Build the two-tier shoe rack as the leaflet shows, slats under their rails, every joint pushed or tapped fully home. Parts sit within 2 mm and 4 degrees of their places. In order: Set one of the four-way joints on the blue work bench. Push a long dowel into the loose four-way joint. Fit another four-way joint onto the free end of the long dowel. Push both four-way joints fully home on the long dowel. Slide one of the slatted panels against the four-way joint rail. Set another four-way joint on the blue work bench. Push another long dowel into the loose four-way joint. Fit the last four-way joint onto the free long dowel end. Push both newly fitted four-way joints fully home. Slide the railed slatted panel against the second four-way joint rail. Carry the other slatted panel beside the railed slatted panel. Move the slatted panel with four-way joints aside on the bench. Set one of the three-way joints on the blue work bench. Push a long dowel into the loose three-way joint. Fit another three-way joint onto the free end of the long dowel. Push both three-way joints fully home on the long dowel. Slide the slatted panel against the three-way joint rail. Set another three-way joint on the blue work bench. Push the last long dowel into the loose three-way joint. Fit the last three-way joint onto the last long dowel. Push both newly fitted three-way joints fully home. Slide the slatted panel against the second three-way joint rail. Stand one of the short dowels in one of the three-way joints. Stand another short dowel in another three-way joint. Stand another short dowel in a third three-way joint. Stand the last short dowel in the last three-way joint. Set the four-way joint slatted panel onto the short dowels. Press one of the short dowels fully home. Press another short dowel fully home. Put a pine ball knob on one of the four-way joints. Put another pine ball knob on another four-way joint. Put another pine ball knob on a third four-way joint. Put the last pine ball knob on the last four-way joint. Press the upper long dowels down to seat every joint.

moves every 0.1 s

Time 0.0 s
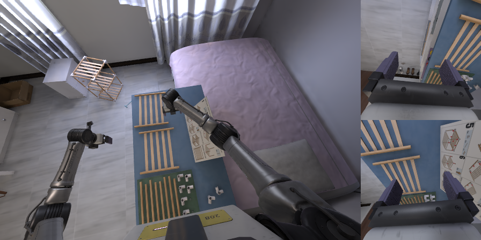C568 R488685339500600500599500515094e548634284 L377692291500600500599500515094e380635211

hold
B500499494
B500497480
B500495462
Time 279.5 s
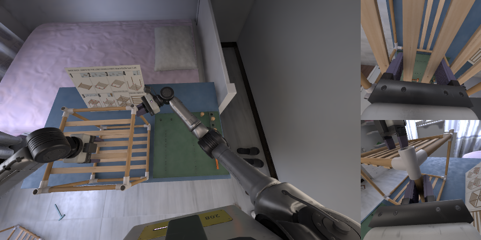C568 R444637317413502450450498587014e535637276 L412631271507600504499496600070e353587209

R502500499500499501500 L500502499499500502500
R496500499500500498500
R498500498500500499500
R504500499500500503500
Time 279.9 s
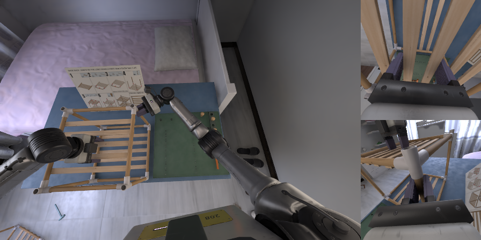C568 R444637316414502450450498586014e535637276 L412631271506600504499496600070e353587210

R502500499500500501500
R496500499501500498500
R498500498501500499500
R505500499500500502500
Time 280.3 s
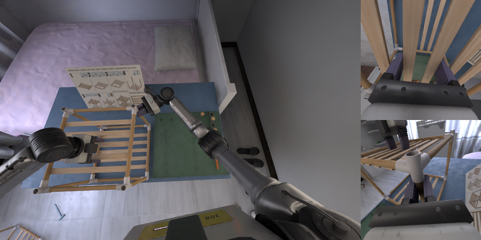C568 R444637316414502450450497586014e535638275 L412632271505600502499498600070e354588210

R502501500500500501500
R495501499500500498500
R498501499501500499500
R504500499501500503500
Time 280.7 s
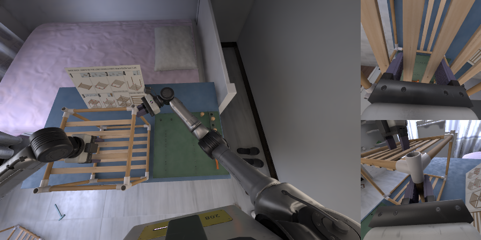C568 R444637316414502450450497586014e535638275 L412632271505600502499498600070e354588210

R502501499500500501500
R495501499501500498500
R498501499500500499500
R505500499500500503500
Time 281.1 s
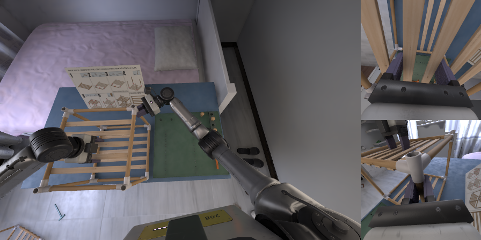C568 R444637316414502450450496586014e535638275 L412632271505600502499498600070e354588210

R504500500500500502500
R498501502499500499500
hold
hold
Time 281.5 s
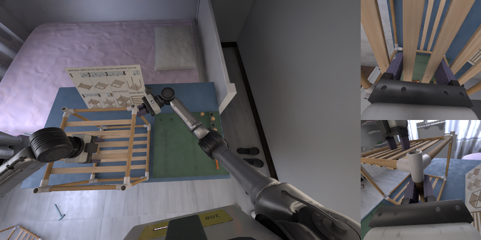C568 R445637316414501450450497586014e535638275 L412632271505600503499498600070e354588210

hold
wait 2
R500500500500500500522
hold
hold
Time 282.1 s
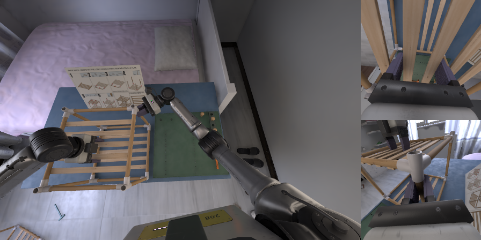C568 R445637316414501450450497586014e535638275 L412632271505600502499498600070e354588210

hold
hold
hold
hold
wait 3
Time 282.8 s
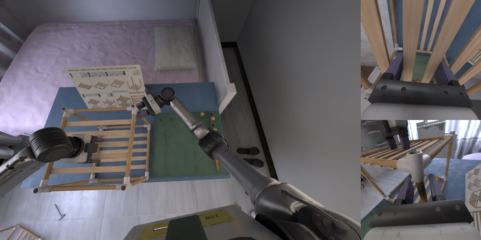C568 R445637316414501450450497586036e535638275 L412632271505600502499498600070e354588210

R516500510 L500500500
R532500520 L500501500
R541500526 L501501501500500501500
R538500524 L500501501
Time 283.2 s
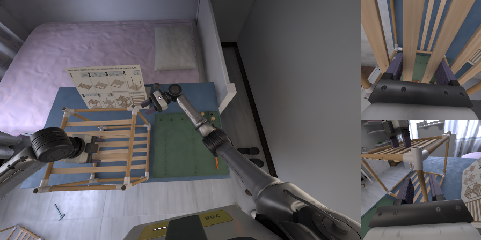C568 R456637323413501450450497586036e541637278 L412632271505600502499498600070e354588211

R523500515 L499500500
hold
R499500499
hold
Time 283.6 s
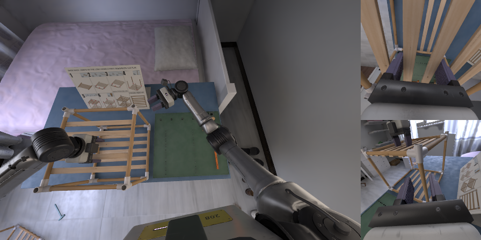C568 R462637326413501450450497586036e544637280 L412632271505600502499498600070e354589211

hold
L500501500
L500503500
L500505500
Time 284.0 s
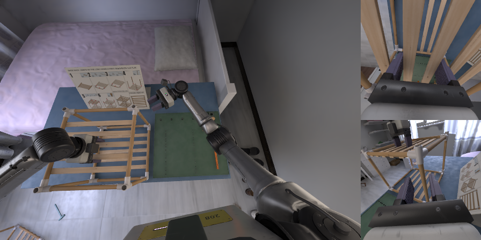C568 R462637326414501450450497586036e544637280 L412633271504600502499498600070e354589211

L501504500
L500503500
hold
hold
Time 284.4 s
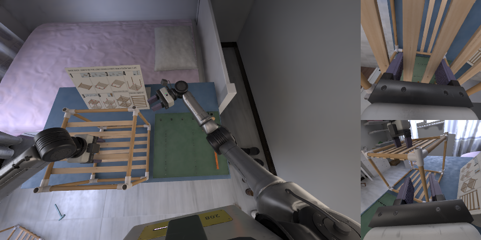C568 R462637326414501450450497586036e544637280 L412634271504600501499499600070e354589211

hold
L500499500500500500500
hold
hold
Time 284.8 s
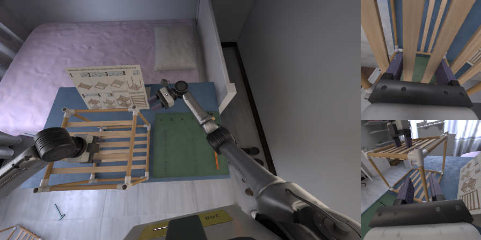C568 R462637326414501450450497586036e544637280 L412633271504600501499499600070e354589211

hold
L500500500500500500514
L500501500
L500503500500500499500
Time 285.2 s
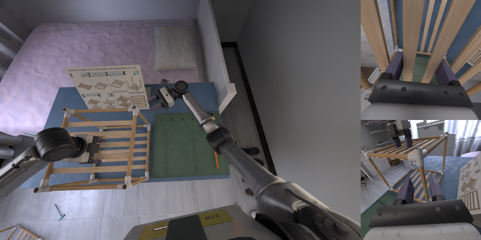C568 R462637326414501450450497586036e544637280 L412634271504600501499499600077e354589211

hold
hold
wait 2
R500497500e500497500 L501497500e500497500
R500493500e500492500 L501493500e500492500
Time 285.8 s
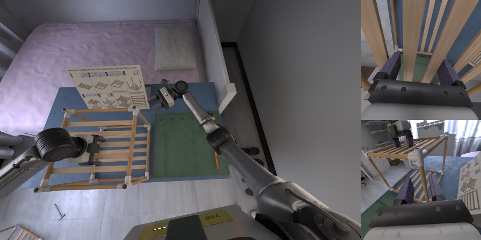C568 R462637326414501450450497586036e544637280 L412634271505600501499499600084e354589211

R500488500e500488500 L500488500e500488499
R500485500e500484500 L499485501e500484499
R500481500e500480500 L500481500e500480499
R500477500e500478500 L500477500e500478500
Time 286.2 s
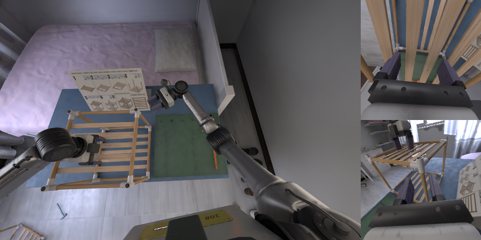C568 R462637326414501450450497586036e544637280 L412634271505600501499499600084e354589211

R500473500e500478501 L500473500e500477500
R500473500e500478501 L500473500e499477500
R500477500e500478501 L500477500e500477500
R500478500e500478500 L500478500e500478500
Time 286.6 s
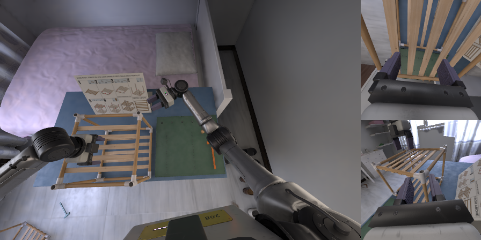C568 R462636326414501450450497586036e545637280 L412633271505600501499499600084e354589211

R500478500e500478500 L500478500e500478500
R500478500e500478500 L500478500e500478500
R500478500e500478500 L500478500e500478499
R500478500e500478500 L500478500e500478499
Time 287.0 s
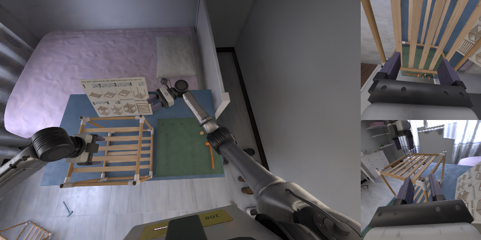C568 R462635326414501450450497586036e545637280 L412632271505600501499499600084e354589211

R500479500e500478500 L500479500e500478500
R500478500e500478500 L500479500e500478500
R500478500e500478500 L500478500e500478500
R500479500e500478500 L500479500e500478499
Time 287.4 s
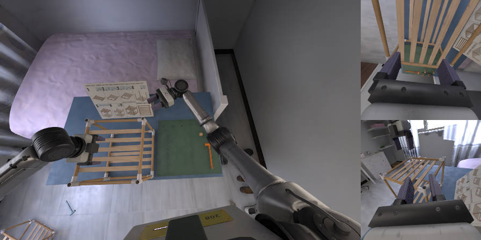C568 R462635326414501450450497586036e545637280 L412633271505600501499499600084e354589211

R500479500e500478500 L500479500e500478499
R500478500e500478500 L500478500e500478500
R500478500e500478500 L500478500e500478500
R500478500e500478500 L500478500e500478500
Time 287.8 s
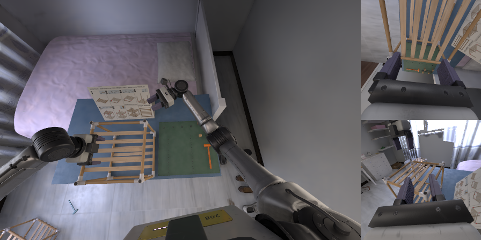C568 R462636326414501450450497586036e545637280 L412633271504600501499499600084e354589211

R500477500e500478500 L500478500e500478500
R500479500e500479500 L500478500e500479500
R500479500e500479500 L500479500e500479500
R500479500e500479500 L500480500e500479500
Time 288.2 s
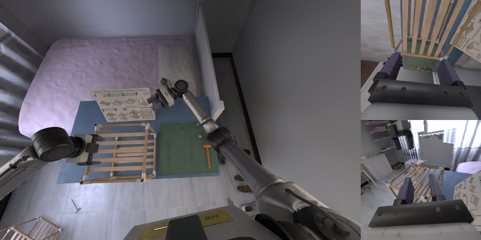C568 R462636326414501450450497586036e545637280 L412633271505600501499499600084e354589211

R500479500e500479500 L500479500e500479500
R500480500e499479500 L500479500e500479499
R500480500e499479500 L500480500e500479499
R500482500e500479500 L500482500e500480499
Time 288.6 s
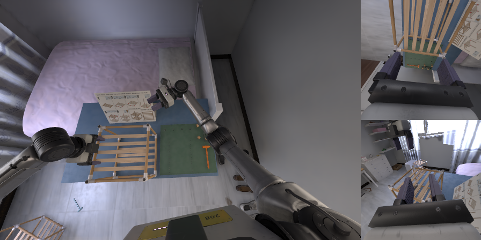C568 R462636326414501450450497586036e545637280 L412633271505600501499499600084e354589211

R500485500e500479500 L500485500e500481499
R500489500e499485500 L501489500e500486500
R500494500e499493500 L500494500
L500498500
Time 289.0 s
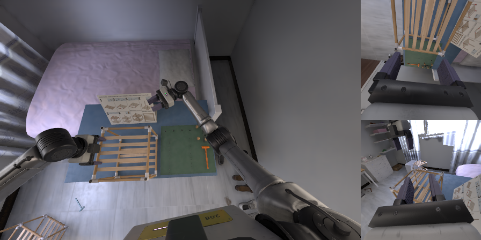C568 R462638326414501450450497586036e544637280 L412635271505600501499499600084e354589211

hold
hold
R500499500
B500500503
B501500509
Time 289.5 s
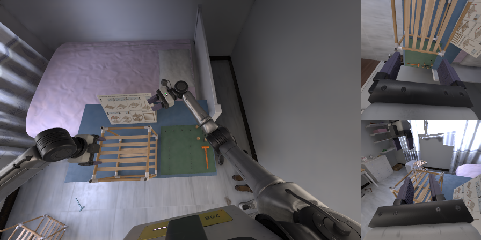C568 R462637326414501450450497586036e544637280 L412634271505600501499499600084e354589211

B502499516
B502499523
B503500531
B504500538
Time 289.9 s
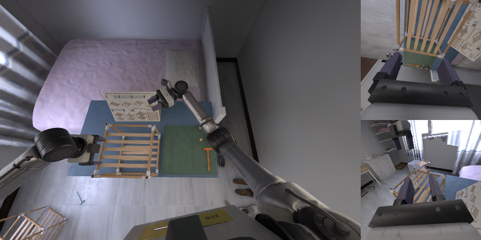C568 R462637326414501450450497586036e544637280 L412634271505600501499499600084e354589211

B505499544
B505498550
B506498557
B507498562
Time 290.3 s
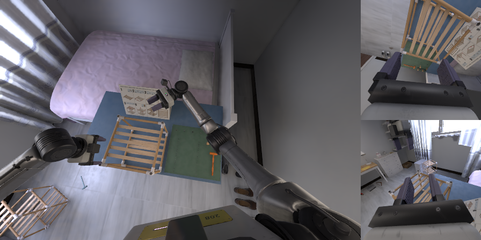C568 R462637326414501450450497586036e544637280 L412634271505600501499499600084e354589211

B508497567
B508497571
B508496575
B508495578
